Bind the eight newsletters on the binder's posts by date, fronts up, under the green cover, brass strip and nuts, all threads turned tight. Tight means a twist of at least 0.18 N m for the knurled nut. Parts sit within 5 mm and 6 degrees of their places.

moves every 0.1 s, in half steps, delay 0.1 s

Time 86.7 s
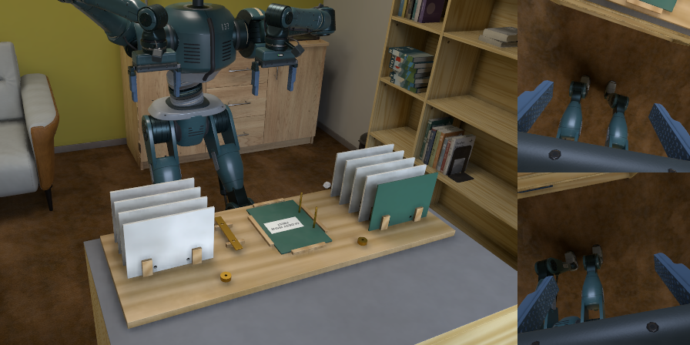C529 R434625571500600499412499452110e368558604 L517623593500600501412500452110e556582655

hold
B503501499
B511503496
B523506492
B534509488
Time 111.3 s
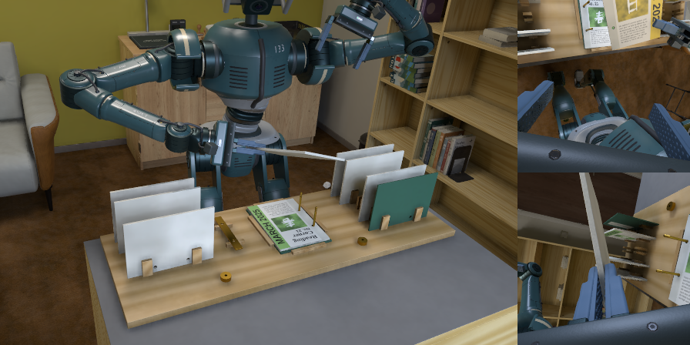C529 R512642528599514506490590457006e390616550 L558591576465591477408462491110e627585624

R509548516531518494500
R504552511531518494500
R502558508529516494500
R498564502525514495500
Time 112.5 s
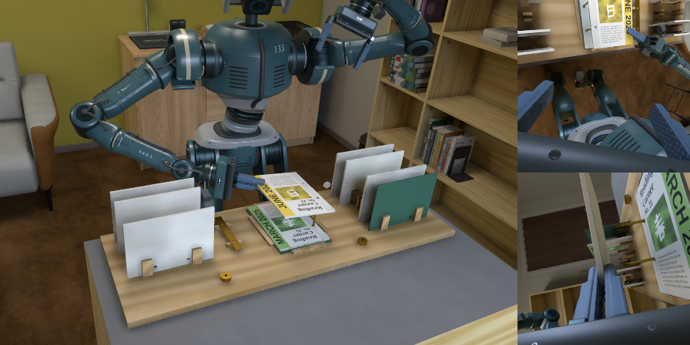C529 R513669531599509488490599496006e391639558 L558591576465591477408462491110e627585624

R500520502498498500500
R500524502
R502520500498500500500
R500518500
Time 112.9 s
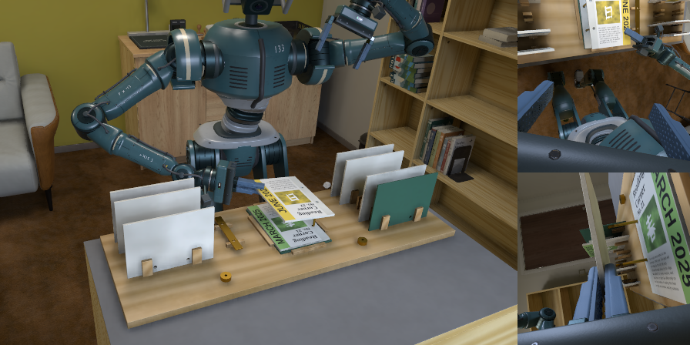C529 R513673532599510489489599495006e392641558 L558591576465591477408462491110e627585624

R500518498
R500522498
R500530500498500502500
R500532502496500509500
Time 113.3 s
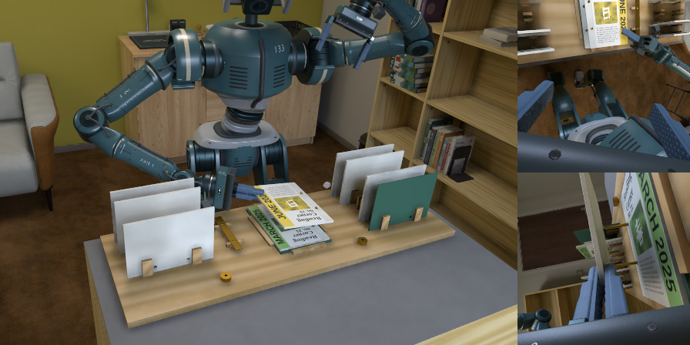C529 R513679532599511489488599494006e393643559 L558591576465591477408462491110e627585624

R502530502493500514500
R504522499493500514500
R502518500494500511500
R500510502495500507500
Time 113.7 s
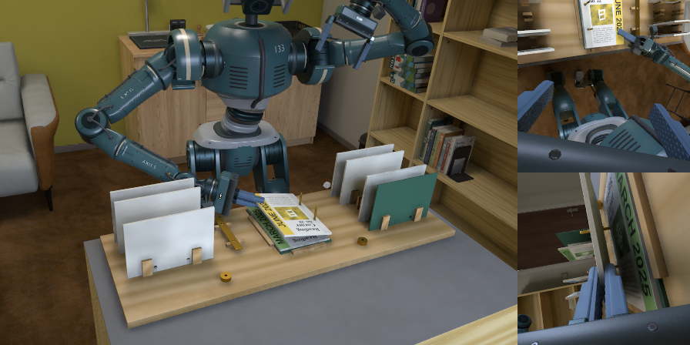C529 R513684532597521488478597489006e394643557 L558591576465591477408462491110e627585624

R500502500
hold
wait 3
R498500500
hold
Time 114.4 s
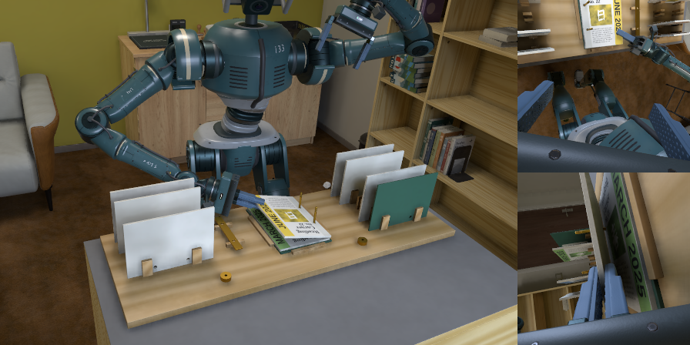C529 R513685532597522488477597488006e394642557 L558591576465591477408462491110e627585624

hold
hold
hold
R500500500500500500513
hold
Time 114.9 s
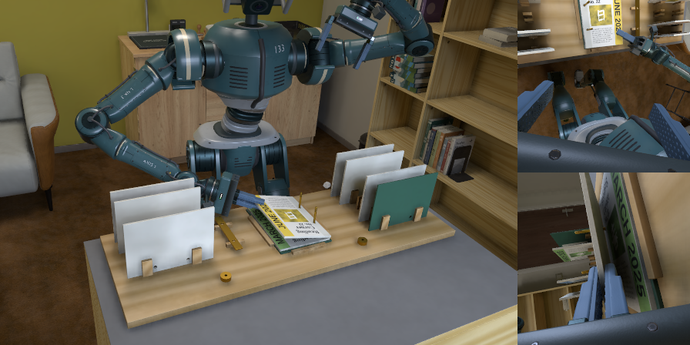C529 R513685532597522488477597488006e394642557 L558591576465591477408462491110e627585624

hold
hold
R500498500502500498512
R498494500505500493500
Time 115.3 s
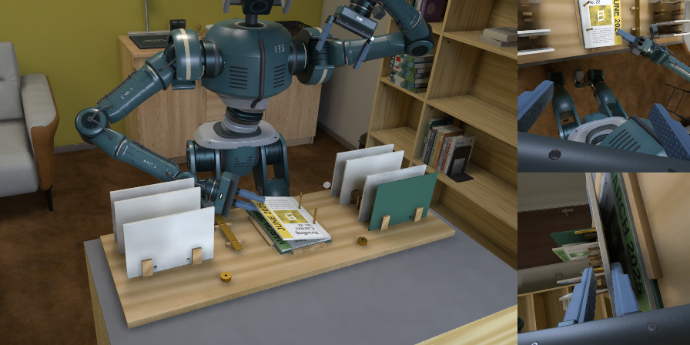C529 R513685532597522488477597488023e394643557 L558591576465591477408462491110e627585624

R498492498506500489515
R498492498504500489500
R498492500504500489515
R498492500506500489500
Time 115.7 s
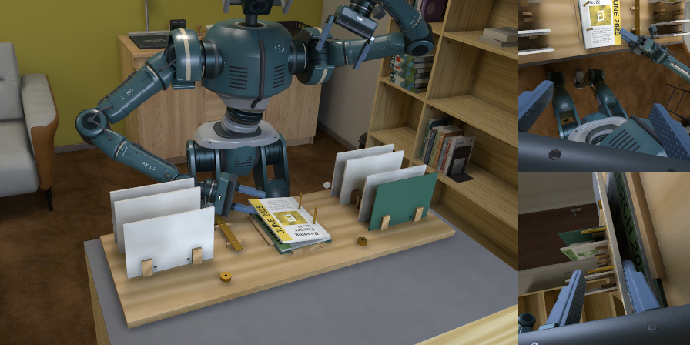C529 R513683532598515489484598492047e394644559 L558591576465591477408462491110e627585624

R498490498506500489516
R498490498506500489500
R490494502504500491500
R476498503
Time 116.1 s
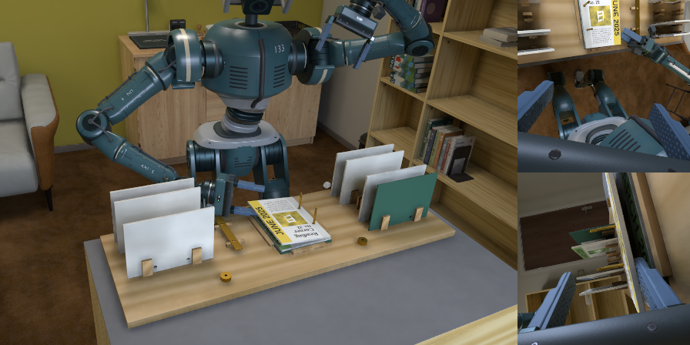C529 R512681532599507489493600496067e394645560 L558591576465591477408462491110e627585624

R462502504
R456504505
R456496505
R458476506
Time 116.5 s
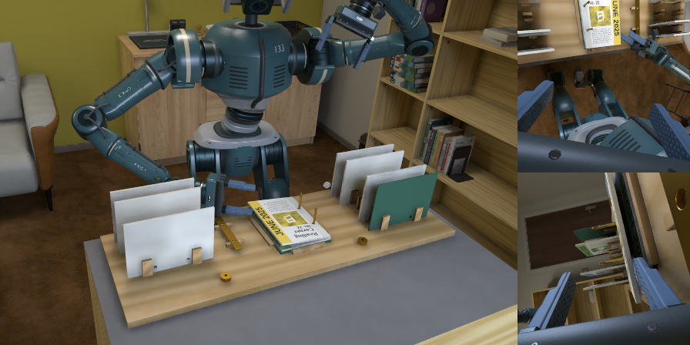C529 R504682533599506489494600497067e388640563 L558591576465591477408462491110e627585624

R484460513496498501500
R531454522492494502500
R558454527484490503469
R563458528476484505500
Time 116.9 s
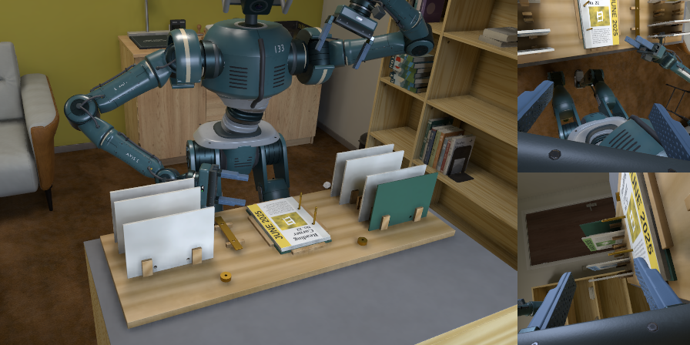C529 R505673536599506492493599492067e387637562 L558591576465591477408462491110e628585625

R557464529471480506500
R548470527469480506500
R544474524468480504500
R544474524470478504500
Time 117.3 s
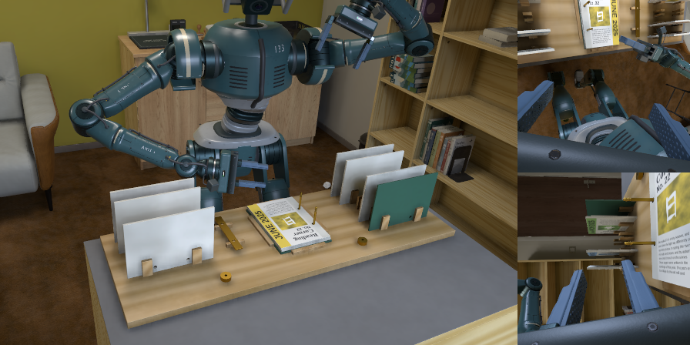C529 R517665542599510504492595469036e394635553 L558591576465591477408462491110e627585624

R544476524470478504500
R544478524470480504500
R544478524470480502500
R541480522470480502500
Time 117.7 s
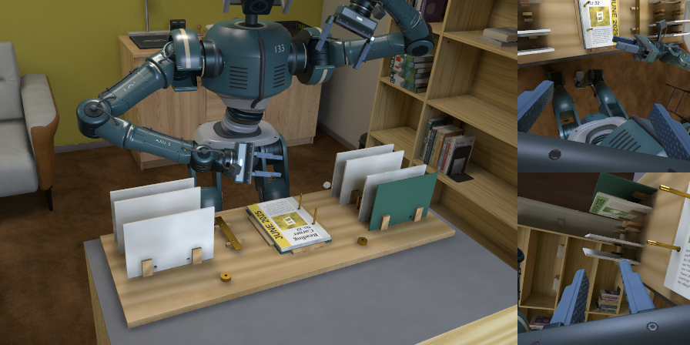C529 R527660547597515517496585447036e403630542 L558591576465591477408462491110e627585624

R541484522468480504500
R543486522468482504500
R543486520470482504500
R541488520470480504500
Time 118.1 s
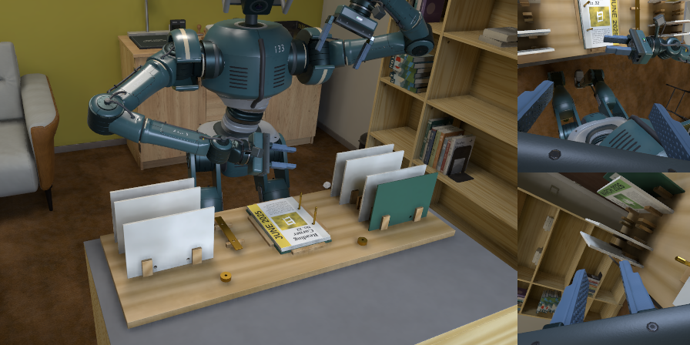C529 R536656552594523527504569428036e415621533 L558591576465591477408462491110e627585624

R541492520468480504500
R539496521468482504500
R539498521468482504500
R539500521471482506500
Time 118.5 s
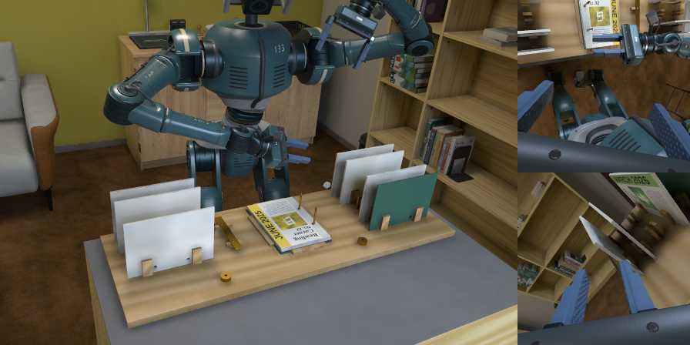C529 R545655556588533534514551415036e429609527 L558591576465591477408462491110e627585624

R539502521471482506500
R536504519469482506500
R534506518469482508500
R534508518469482508500
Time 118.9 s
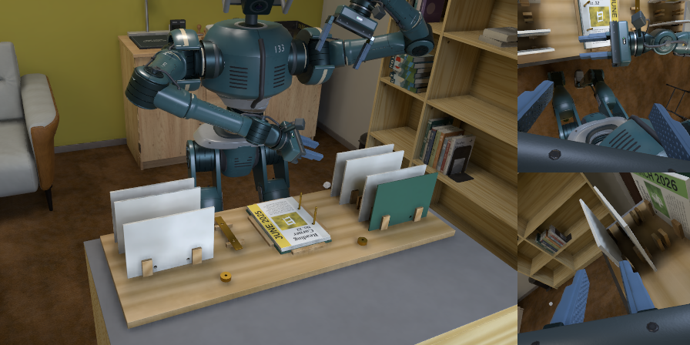C529 R554655560581546536524530408036e445596525 L558591576465591477408462491110e627585624

R535510520469482508500
R536512519469482508500
R543516522469482508500
R552522526469484510500
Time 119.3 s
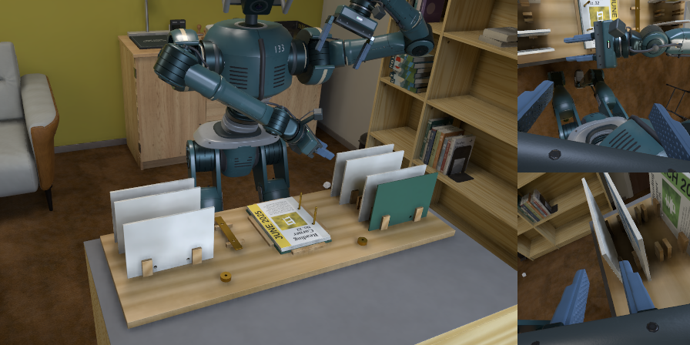C529 R562657564573559535536510407036e463583530 L558591576465591477408462491110e627585624

R557524529477488509500
R555524528487494507500
R545520522495498503500
R536514517
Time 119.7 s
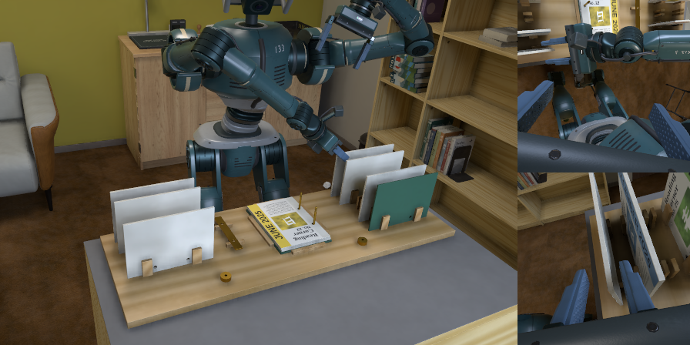C529 R574662570566568531543499410036e481579539 L558591576465591477408462491110e627585624

R523510512
hold
R500502502
hold
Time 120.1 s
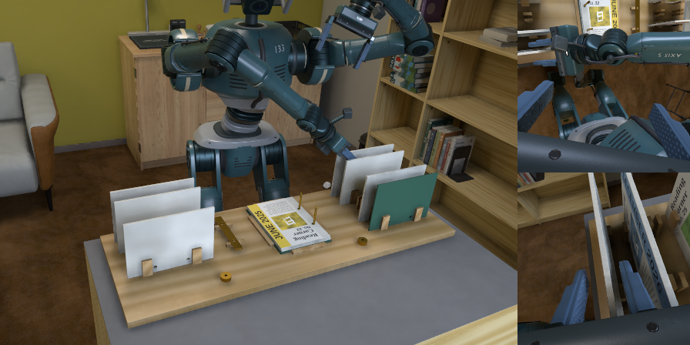C529 R578664572567568531543498410036e485580540 L558591576465591477408462491110e627585624

hold
R501494496500500500485
R504490489500500498464
R504492491
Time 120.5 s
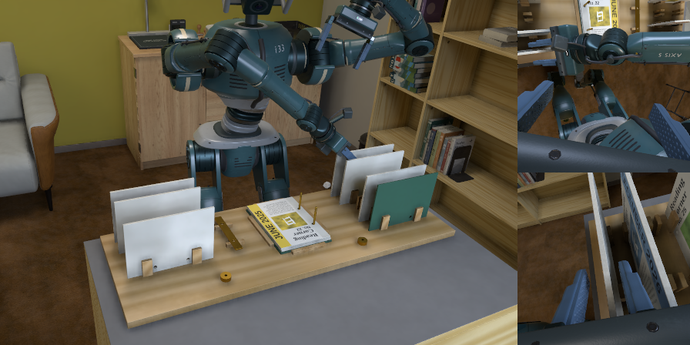C529 R578663571567568530543498410026e484580540 L558591576465591477408462491110e627585624

R502496498500502498500
hold
R500500500500500500500
hold
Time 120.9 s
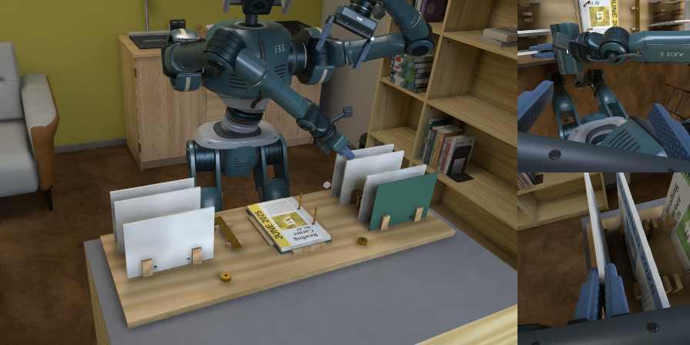C529 R579663570568567530543497410006e484580540 L558591576465591477408462491110e628585625

R498498498
R485484495
R471464489502500498500
R457442480505500487500
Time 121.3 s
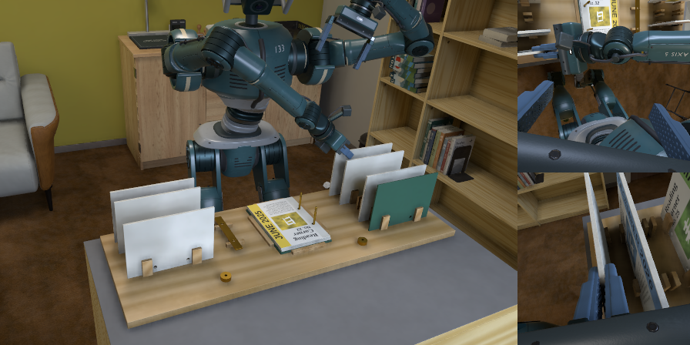C529 R575659569568567530543498410006e480577539 L558591576465591477408462491110e628585625

R448430474510500480500
R444434473515502475500
R448444476519504474500
R455456478524510475500
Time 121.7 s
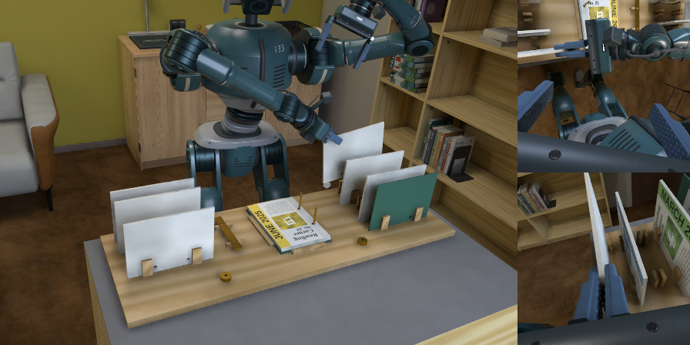C529 R564645564579551535541500409006e456583529 L558591576465591477408462491110e627585625

R463466479527514480500
R467474480529514484500
R470480482530514486500
R470484484530516486500
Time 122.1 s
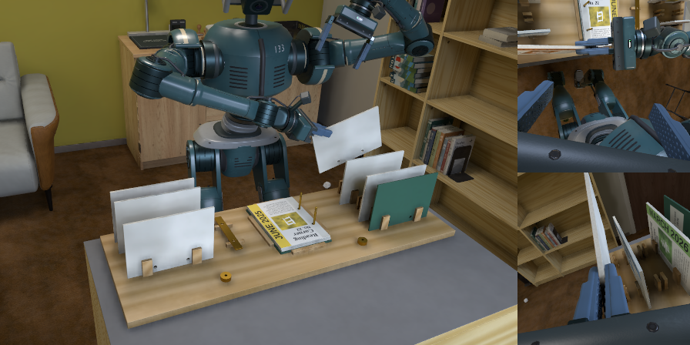C529 R556640560588532535532515406006e438599525 L558591576465591477408462491110e628585625

R470486484530516488500
R470488482531516490500
R469490480531516492500
R467494478531516492500
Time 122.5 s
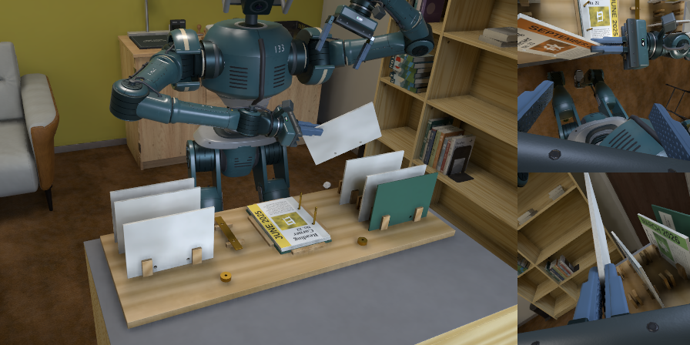C529 R549637556594518529521535409006e425613528 L558591576465591477408462491110e627585625

R465498478531516492500
R465502478531516494500
R467504476532518496500
R466508474532518498500
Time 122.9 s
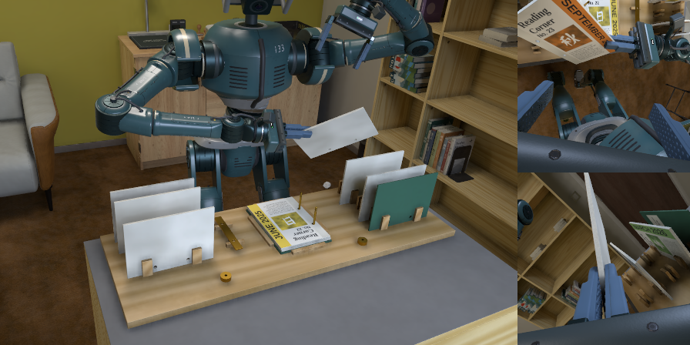C529 R541637551598508519512555418006e413625534 L558591576465591477408462491110e627585625

R464514475530518498500
R466518474530518498500
R468520472530520498500
R468522472530520498500
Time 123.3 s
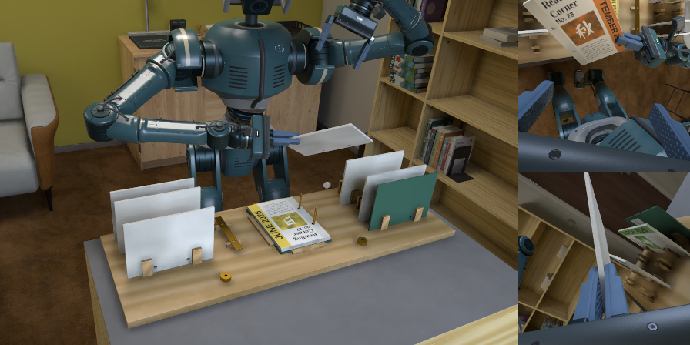C529 R534641545600504506501573432006e404634543 L558591576465591477408462491110e628585625

R468526474529520500500
R470528473529520500500
R473530475528522498500
R473534475528522498500
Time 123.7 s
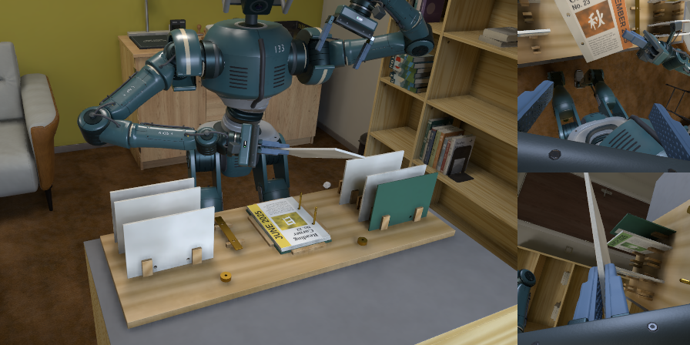C529 R527648539599505491491586451006e398641553 L558591576465591477408462491110e628585625

R473534477528522496500
R473534479528522496500e485538550
R474538481528522496500e490538551
R474540483527520495500e493540558
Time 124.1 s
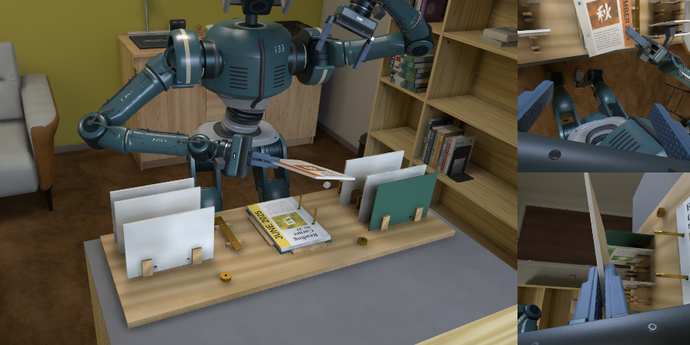C529 R522655535597506477487594469006e395648561 L558591576465591477408462491110e627585624

R474546483527520493500e496542564
R473552485523518493500e498538564
R473554487519514494500
R478546492511510496500
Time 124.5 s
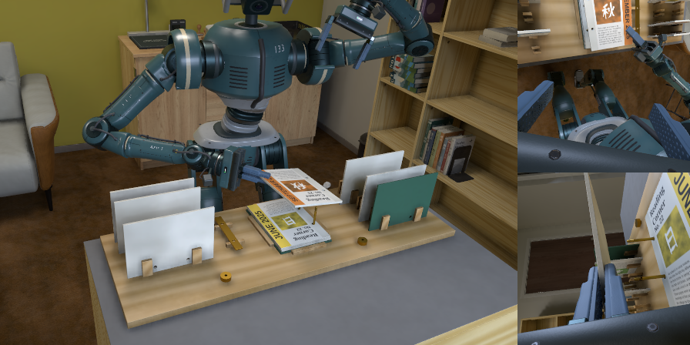C529 R515667532593508464488599492006e393658577 L558591576465591477408462491110e627585624

R485536495506504499500
R494518499
R498506500
R500500500500500498500
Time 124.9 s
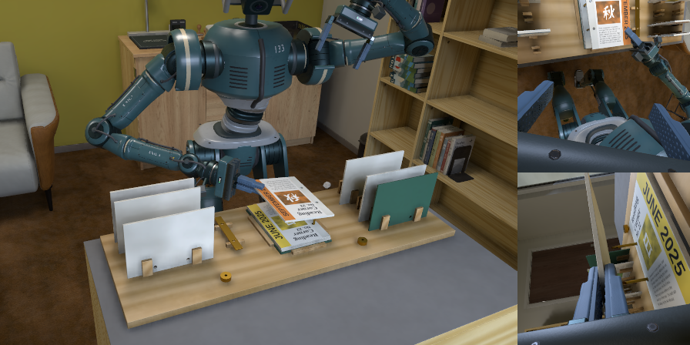C529 R513672531592509462488599495006e393659581 L558591576465591477408462491110e627585624

R500498500
hold
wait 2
R500502500
R502506500498502498500
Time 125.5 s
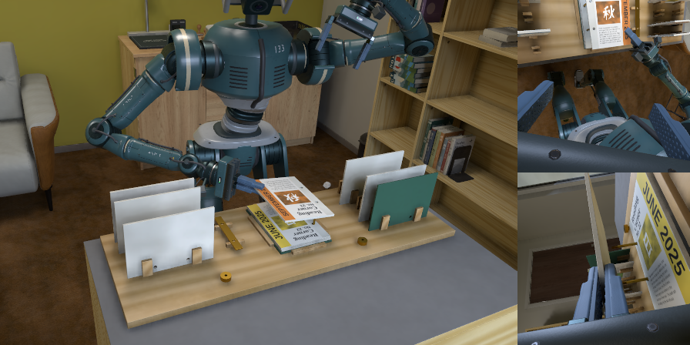C529 R513672531592508462489599495006e393659581 L558591576465591477408462491110e627585624

R502508500
R500508500
R500510500
R500514498
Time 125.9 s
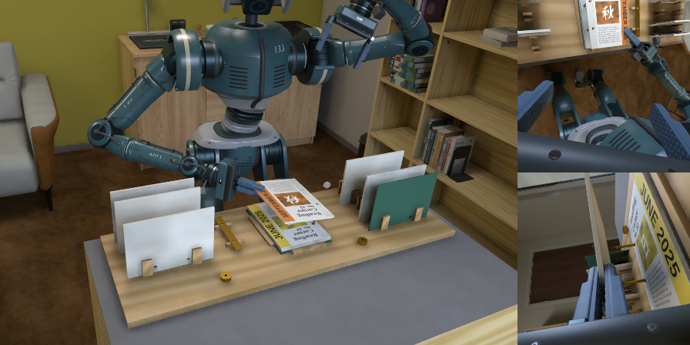C529 R513674531592508462489599494006e394661583 L558591576465591477408462491110e627585624

R500522498500500500500
R500528500500500502500
R502528502496502509500
R502522502493502514500
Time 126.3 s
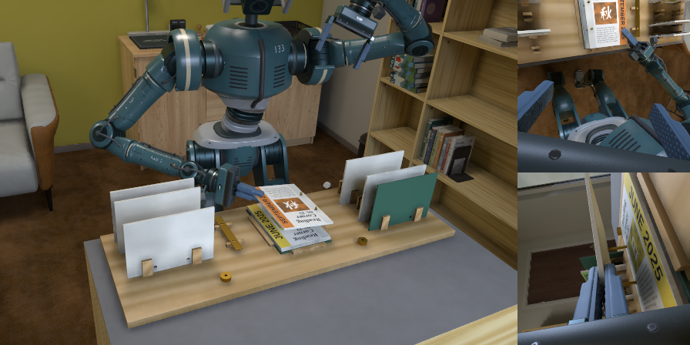C529 R513679531592509461487599494006e395662584 L558591576465591477408462491110e627585624

R502516502493500514500
R502514500495500513500
hold
hold
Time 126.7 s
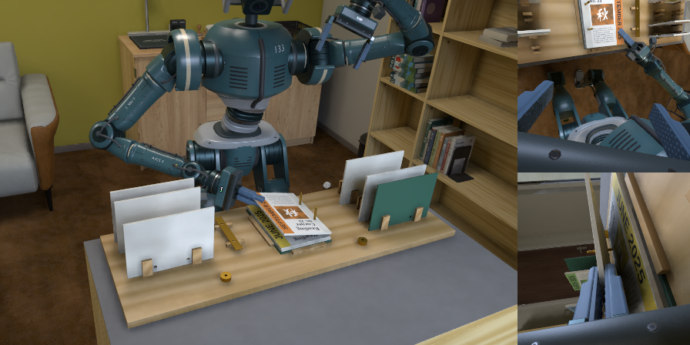C529 R514683531590517460477597489006e395661581 L558591576465591477408462491110e627585624

R498500500
hold
R498500500498500500513
hold
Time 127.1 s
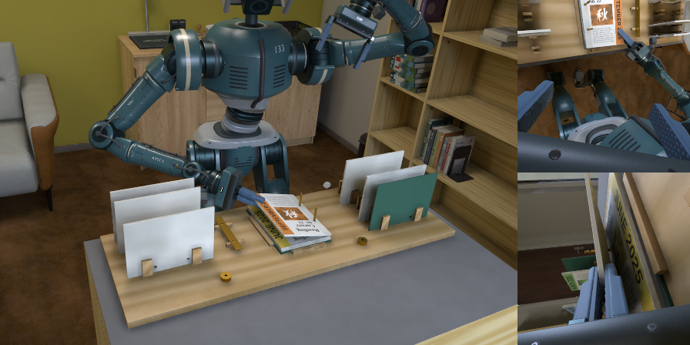C529 R514683531590517461477597489006e395661581 L558591576465591477408462491110e627585624

R500500500500500500500
hold
R500500500502500500512
R500498500503500493500
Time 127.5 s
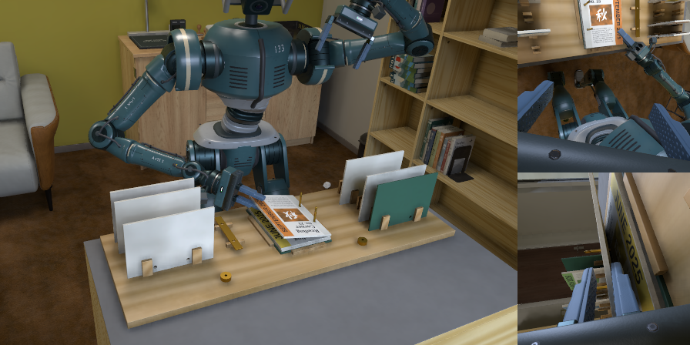C529 R513683531590517461477597489027e395661581 L558591576465591477408462491110e627585624

R498494500505500487515
R498494500507500484500
R498494498507500484516
R498492498507500484500
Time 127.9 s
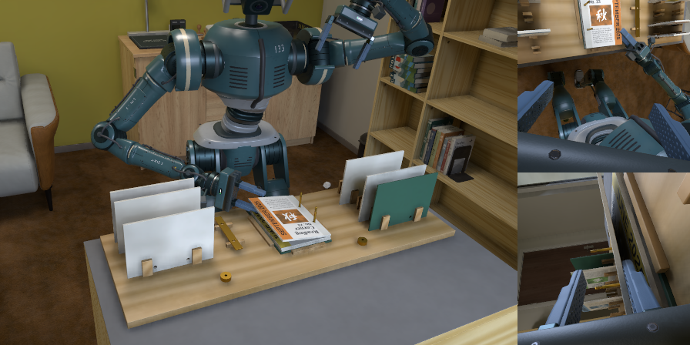C529 R513682531592509462488599494051e396664585 L558591576465591477408462491110e627585624

R494494501505500487500
R483496505
R468498513502500498500
R462502516
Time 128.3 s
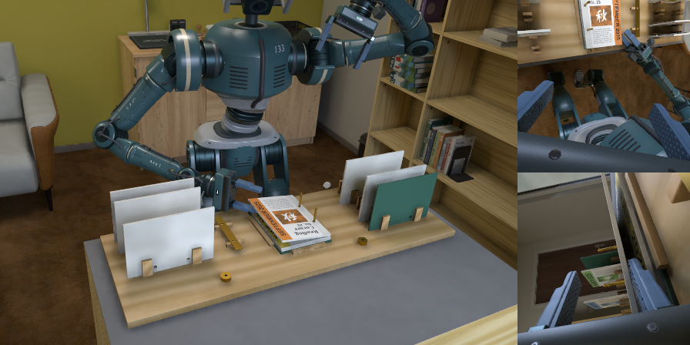C529 R509681533592505462494600497056e394663590 L558591576465591477408462491110e627585624

R462506516
R458500516e477482537
R459488518e472476534
R476464515498500500500
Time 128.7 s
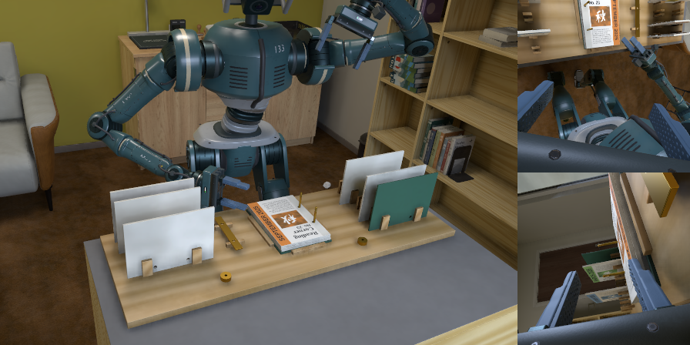C529 R500680536592505462494600497055e388658597 L558591576465591477408462491110e627585624

R498438509496496501481
R517420503489488504500
R530414496481482508500
R527426495477478509500
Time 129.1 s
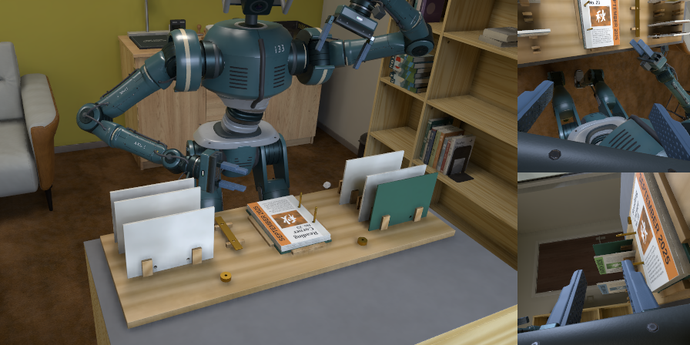C529 R503664537595505469491599488036e383649586 L558591576465591477408462491110e627585624

R517438495475476509500
R507448495475474509500
R500454492475474509500
R491456487473476509500
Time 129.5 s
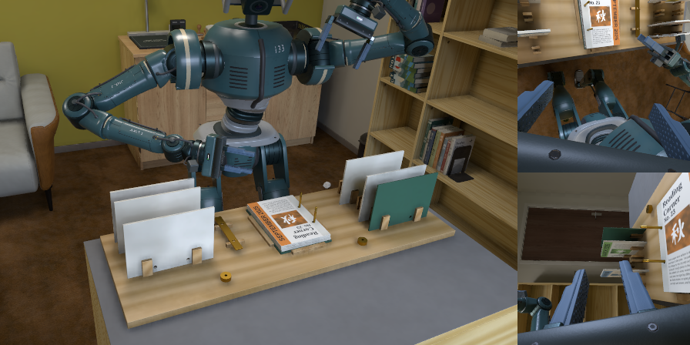C529 R505652535599507486488594468036e381634569 L558591576465591477408462491110e627585624

R485458485473476509500
R478464482473476509500
R474470481473476509500
R467476480473476507500
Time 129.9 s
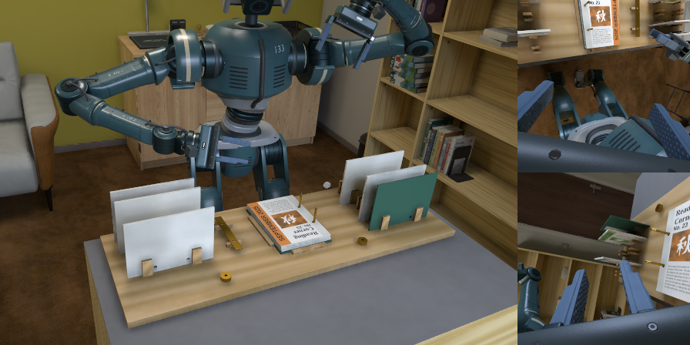C529 R500644531599513502489585448036e380623565 L558591576465591477408462491110e627585624

R463482477473476507500
R459488478473476509500
R457492478473478509500
R455498480473478509500
